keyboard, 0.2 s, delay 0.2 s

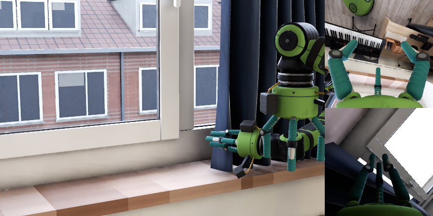R 143 298 1414, -83 2 56, -55 -18 -82, 21. L 243 242 927, 0 100 0, -29 0 -96, 102. Camera 1689, 0 15 99, 100 1 0

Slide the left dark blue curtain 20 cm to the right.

R> d8 s20 z76
